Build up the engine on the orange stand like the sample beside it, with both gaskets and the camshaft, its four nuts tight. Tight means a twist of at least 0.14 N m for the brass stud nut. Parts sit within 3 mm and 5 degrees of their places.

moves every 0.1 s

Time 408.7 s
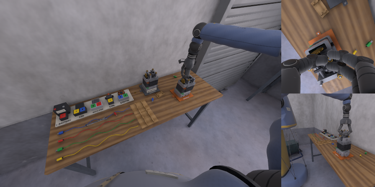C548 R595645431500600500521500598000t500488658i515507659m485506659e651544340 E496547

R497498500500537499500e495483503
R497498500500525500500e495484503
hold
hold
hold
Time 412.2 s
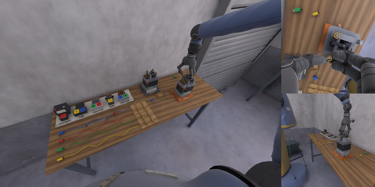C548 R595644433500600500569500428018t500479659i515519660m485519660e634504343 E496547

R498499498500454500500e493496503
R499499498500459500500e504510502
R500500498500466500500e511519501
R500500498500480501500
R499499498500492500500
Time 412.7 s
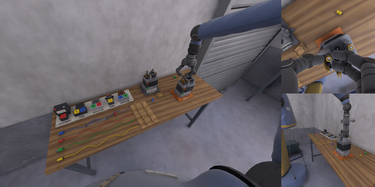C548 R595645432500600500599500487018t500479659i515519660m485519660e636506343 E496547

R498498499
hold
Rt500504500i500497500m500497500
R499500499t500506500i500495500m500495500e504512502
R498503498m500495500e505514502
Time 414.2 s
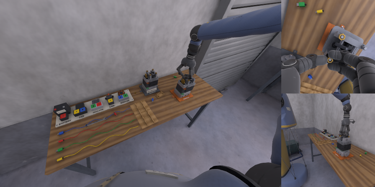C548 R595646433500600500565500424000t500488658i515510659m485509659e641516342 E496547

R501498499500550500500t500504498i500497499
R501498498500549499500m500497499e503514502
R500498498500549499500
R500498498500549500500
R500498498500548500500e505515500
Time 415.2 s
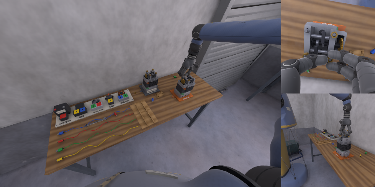C548 R596646433500600501413500452000t500487658i515508659m485506659e648530341 E496547

R498498497500547500500e500510502
R497498497500547499500
R497498497500548500500
R497499497500548500500e501510501
R497499497500547500500
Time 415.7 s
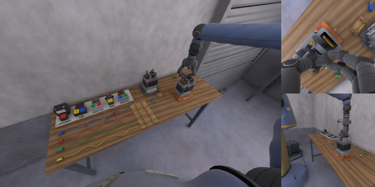C548 R596646432500600500412500548000t500488658i515508659m485506658e650535340 E496547

R496498498500547499500
R496498498500548499500
R496498499501547500500e499508502
R496498499501547500500
R496498499500548500500
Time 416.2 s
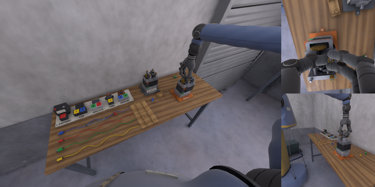C548 R596646431500600501484499599000t500488658i515508659m485506659e651539340 E496547

R496498500500548500500e498508503
R497498500500542500500e496494503
R497498500500534500500e493483504
R498498500500521500500
Re496497503
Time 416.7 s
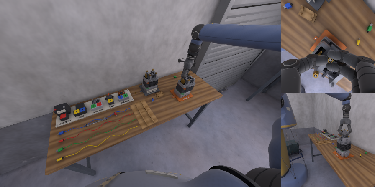C548 R595646431500600500551500586000t500488658i515508659m485506659e650537341 E496547

hold
hold
R499497500t500504498i500498499e497497502
Rt500502499i500501500m500502500e496492502
R500496500t500496500i500506501m500508501
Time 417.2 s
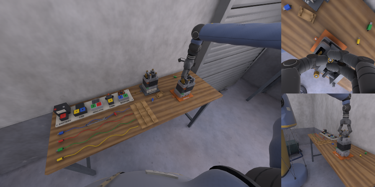C548 R595646431500600500552500586000t500488658i515508659m485506659e649534341 E496547

R500495501500497499500t500492501i500511501m500512501e496493502
R500495501500486499500t500491501i500511501m500512502e495493503
R500495500500472500500t500494500i500509501m500510501e496493502
R500497498500461500500i500503501m500504501e497493501
R500496498500455500500m500501500
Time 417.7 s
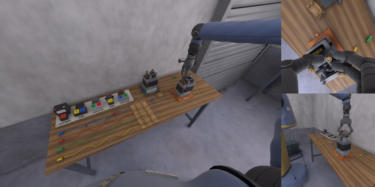C548 R595645432500600500516500599019t500479659i515520660m485520660e648529341 E496547

R500496499500453500500i500499500m500499500e495491502
R500498499500452500500e495491502
R499498499500453500500
R500499499500456500500
R500498500500457500500t500501500
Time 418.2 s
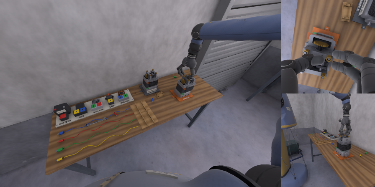C548 R596645432500600500440500580018t500479658i515519660m485519660e647524341 E496547

R500497500500456500500
R499498499500454500500
R499499499500453500500e492491504
R499498500500452500500
R498497501500452500500
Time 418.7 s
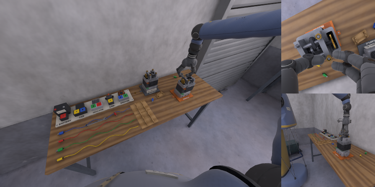C548 R596645432500600500400500505017t500480658i515519660m485519660e644519341 E496547

R499498500500451500500e490489504
R499498500500451500500
R498498499500450500500
R499498499500450500500e489488504
R499498499500450500500
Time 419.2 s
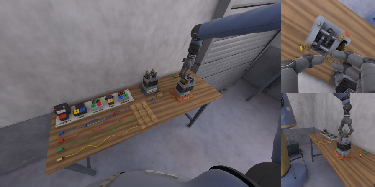C548 R596645433500600500445500416017t500480658i515519660m485519660e639511342 E496547

R498497499501450500500
R498498499500451500500e487488504
R498498498500450500500
R498498499500450500500
R499499498500452500500e494497503
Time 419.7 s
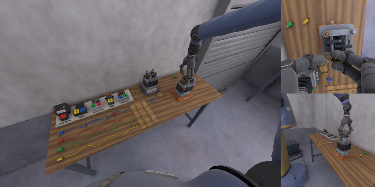C548 R595644433500600500529500404017t500480658i515519660m485519660e633503343 E496547

R498498499500453500500e498503503
R498499498500452500500e500505502
R498500498500453500500e500505502
R499500498500457500500e505512502
R499499498500465500500e511519501
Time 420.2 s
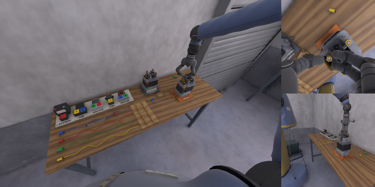C548 R595645432500600500595500470017t500480658i515519660m485519660e634504343 E496547

R499499498500478500500
Re503509502
R498498499500499500500
hold
Rt500502501i500497500m500497500
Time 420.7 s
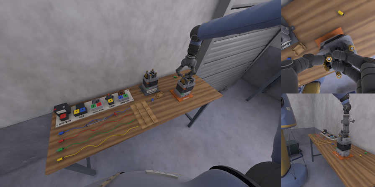C548 R595646432500600500599500489017t500480658i515519660m485519660e636507343 E496547

R498499499t500504501i500495500m500495500
R498501499t500504500i500495500m500495500e502510502
R498501499t500504500i500495500m500495500e503512502
Rt500504500i500495500m500495500
Rt500504500i500495500m500495500
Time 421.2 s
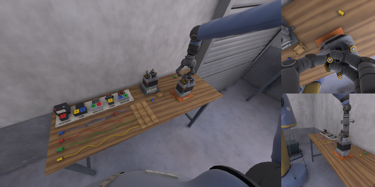C548 R594646432500600500599500489006t500485659i515513661m485513660e637509343 E496547

Rt500504500i500494500m500495500
R499498499500511500500t500500499i500499499m500499499
R499499500500525500500t500501498i500498498m500499499
R499499500501537500500t500503497i500497497m500498498
R500498500501546500500t500505497i500495497m500496498
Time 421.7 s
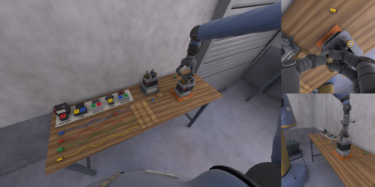C548 R595646433500600501590500456001t500487658i515510660m485510660e640513343 E496547

R500498500500549500500t500504498i500496498e505516502
R500498500500550500500
R500498499500550499500
R501498499500550500500i500497499e504516502
R500498499500550500500m500497499
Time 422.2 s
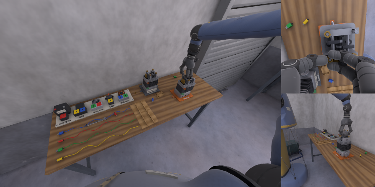C548 R595646433500600501516501401000t500488657i515508659m485509659e644521342 E496547

R500498498500549500500t500504499
R500498498500548500500
R500498498500547499500e501511502
R500499497500547499500
R499498497500547500500
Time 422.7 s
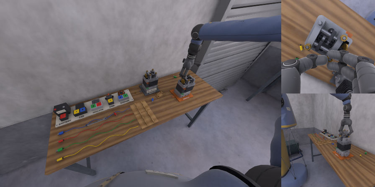C548 R596646433500600500431500427000t500488658i515508659m485508659e647527341 E496547

R499498497500548500500
R499499497500548500500e502512501
R499499497500547500500
R498498497500547499500
R498499497500548499500e501511501
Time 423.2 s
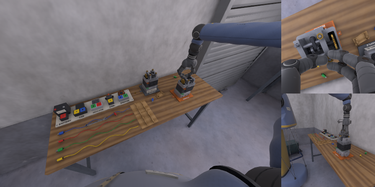C548 R596646432500600500401500510000t500488658i515508660m485508659e649534341 E496547

R497499497501547500500
R497498497500547500500
R497498497500548500500e500511502
R496499498500548500500
R496499498500547500500e499509502
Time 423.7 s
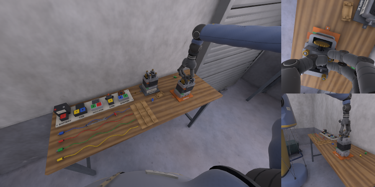C548 R596647431500600500448500585000t500488658i515508660m485508659e651539340 E496547

R496498498500547500500e499509502
R496498499500548499500e499510502
R496499499500547500500e499509502
R496499500501542500500e497496502
R497498500501536499500e493484504
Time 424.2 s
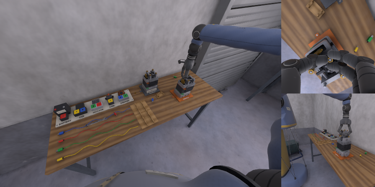C548 R595647431500600500532500595000t500488658i515508659m485508659e651540340 E496547

R497498500500522500500e494485503
R498498500500508500500
hold
hold
hold
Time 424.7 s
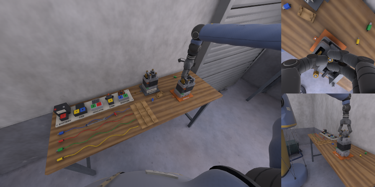C548 R595646431500600501551499586000t500489658i515508660m485508659e650535341 E496547

R498497500t500499499i500502500m500502500e497497502
R499496500t500494500i500508500m500508500e496492502
R499495501500497500500t500491501i500511501m500511501e496492502
R499495500500485500500t500492501i500510501m500510501e496492502
R500496499500472500500e496493502
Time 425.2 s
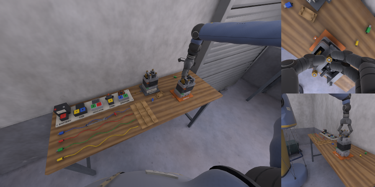C548 R595646432500600501542499591014t500481659i515517660m485517660e649531341 E496547

R500497498500461500500t500499500i500502500m500502500e496494502
R501496498500454500500
R500496499500452500500e495491502
R500498499500452500500e494491503
R499498499500453500500
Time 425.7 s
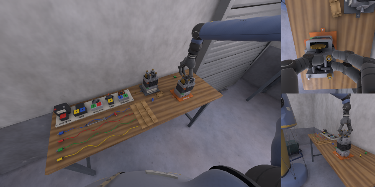C548 R596645432500600501460499592017t500480659i515519660m485519660e647525341 E496547

R500499499500456500500
R500498499500458500500
R500497500500457500500
R500498500500454500500
R499498500500452500500e492492504
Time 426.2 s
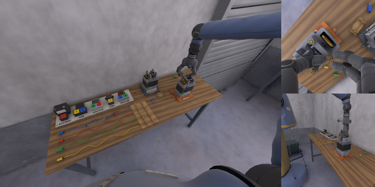C548 R596645432500600500405500530017t500480659i515519660m485519660e646522341 E496547

R499498500500452499500
R498498500500452500500e491490504
R499499499500451500500
R499498500501452500500e491489503
R498498499500452500500
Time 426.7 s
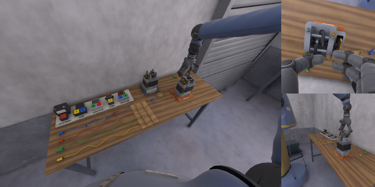C548 R596645433500600500419500442017t500480659i515519660m485519660e641514342 E496547

R498497500500452500500
R498498500500451500500e489488504
R499498499500450500500
R498497499500451500500e487487504
R498499498500452500500
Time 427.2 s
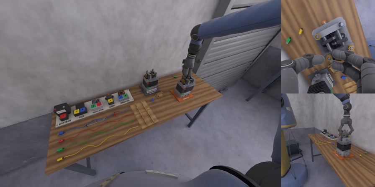C548 R595645433500600500500500400017t500480659i515519660m485519660e636506343 E496547

R498498499501453500500
R499498498500453500500e493496503
R498498498500454500500e497502503
R498499498500454500500e499503502
R499499498500454500500e499503502
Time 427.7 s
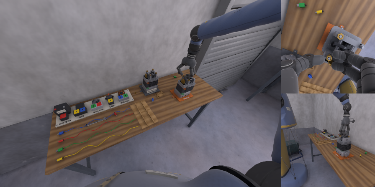C548 R595645432500600500578500437017t500480659i515519660m485519660e633502343 E496547

R499499498500455500500e501506502
R498500498500460500500e507515502
R499500498500467500500e511520501
R500499499500482500500
hold
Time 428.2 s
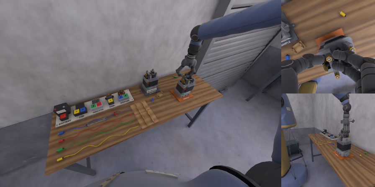C548 R595645432500600500600500497017t500480659i515519660m485519660e636507343 E496547

hold
R498498498500500500500
hold
Rt500506500i500495500m500495500e501507502
R499500498
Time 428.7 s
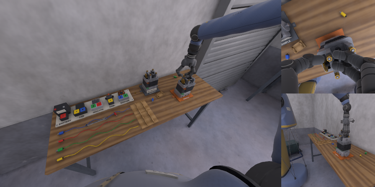C548 R595645432500600500600500498016t500481659i515519660m485519660e636507343 E496547

R498502498i500495500m500495500e503512503
Rt500504500i500494500m500495500e502510503
Rt500503500i500495500m500495500
Rt500503500i500495500m500495500
R499498498500503500500t500498500i500495500m500495500
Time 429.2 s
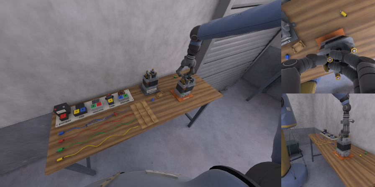C548 R594646432500600500600500498002t500487659i515511661m485511660e637509343 E496547

R499498499500516500500t500500499i500499499m500499499
R499499500500530500500t500502498i500498498m500499499
R499499500500540500500t500505497i500497497m500499498
R499498500500547499500m500498498
R500498500500549499500e505516502
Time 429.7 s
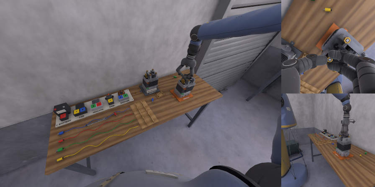C548 R594646433500600500582500442000t500487658i515509660m485509659e641515343 E496547

R500498500501549500500t500504498i500496498m500497499
R500498499501549500500t500504498
R501498498500550500500e504517502
R501498498500549500500
R500498498500549499500
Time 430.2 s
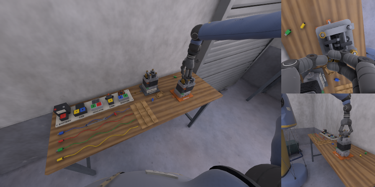C548 R595646433500600500501500400000t500487658i515508659m485507659e645523342 E496547

R500498498500549499500e502513502
R500498497500549500500
R500498497500549500500
R500498497500549500500e503512500
R500499496500548499500
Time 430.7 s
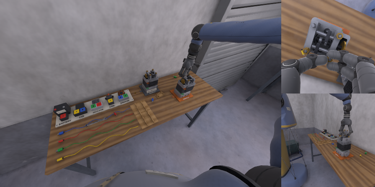C548 R596646433500600500420500441000t500487658i515508659m485507659e647529341 E496547

R499498496500547499500
R499498496501547500500
R498499496501547500500e503512500
R498499496500547500500e501510501
R497498496500547500500e500511502
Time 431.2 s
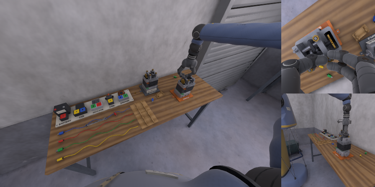C548 R596646432500600500404500527000t500488658i515507659m485507659e650534340 E496547

R497499496500547500500e501511501
R497499497500547500500e501511501
R496498497500547500500
R496499498500547499500
R496499498500547499500e499510502
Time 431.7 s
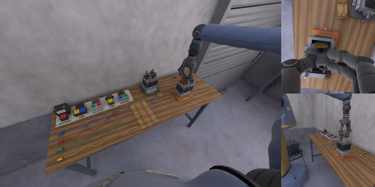C548 R596647431500600500453500589000t500488658i515507659m485508659e651540340 E496547

R496499499501547500500e498506502
R496499500501547500500
R497498500500545500500t500504498m500498499e498507503
R498499500500540500500t500503499e495492504
R498499499500532500500t500503499e494482503
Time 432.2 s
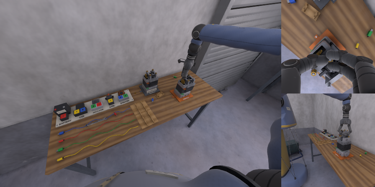C548 R595647431500600500545500589000t500489657i515504657m485509659e651540341 E496547

R498499499500517500500
R499499499
hold
hold
Re497497502
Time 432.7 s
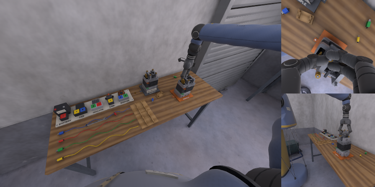C548 R595646431500600500558500582000t500490657i515504657m485510660e650537341 E496547

R500499499t500498500i500506503m500501500
R499498499t500491501i500513503m500508500e497495502
R499498499t500487502i500516503m500511500e496492502
R500498499t500489501i500517503m500511500
R500496498i500509501
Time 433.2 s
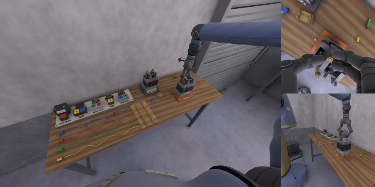C548 R595646431500600500558500582020t500478659i515520660m485520660e649532341 E496547

R499489498t500498500i500504501m500503501
R497483498
R492480498500498500500e493486503
R484480499500496500500i500499500e487478506
R471478499500494499500e482480510
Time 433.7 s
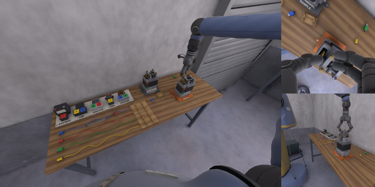C548 R590637431500600500554500584023t500477659i515522660m485522661e647526341 E496547

R459477498500492499500e479486513
R449477498500491500500e475488516
R443477498500490500500e468479517
R441481497500489500500e462475518
R440484497500489500500e462484519
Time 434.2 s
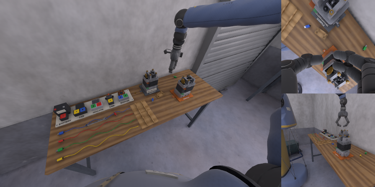C548 R561626430501600501537499593023t500477659i515521660m485522661e632514349 E496547

R440489497499489500500e463492519
R440493497500489501500e462497520
R441498497500490501500e462499519
R444502497500490500500e461503519
R447507498500491500500e462506518
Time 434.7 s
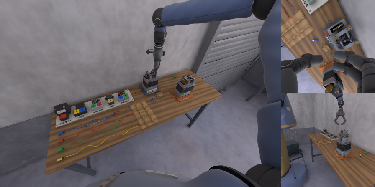C548 R529625429501600500518500598023t500477659i515521660m485522661e610510359 E496547

R451511498500491501500e465508516
R454515497500491501500e466511515
R458519497501492500500e468514514
R462524498501492500500e468517514
R465527498500492501500e470519513
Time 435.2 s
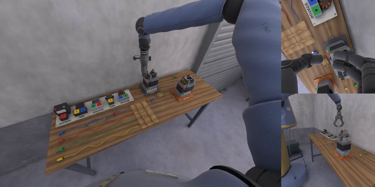C548 R506637428501600500502500600023t500477659i515521660m485522661e591515367 E496547

R469530498500492501500e477527512
R472533497501492501500e478531512
R476537498501492500500e479529510
R478540498501492500500e478528509
R481545498501491500500e479529508
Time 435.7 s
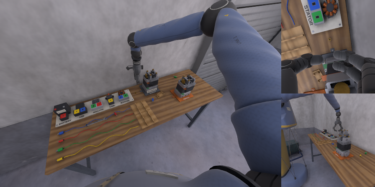C548 R493658428501600500486500599023t500477659i515521660m485522661e578529372 E496547

R485549498500491500500e481532507
R488550499500491501500e483533506
R492551499501490501500e483535505
R494547499501491500500e487532504
R497540498501493500500e488529502
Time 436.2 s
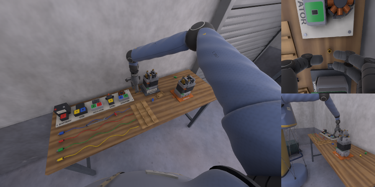C548 R488686428501600500469501595023t500477659i515521660m485522661e568546375 E496547

R499528498501495500500e492520501
R499517499
R500507499
hold
R499499499500499500500
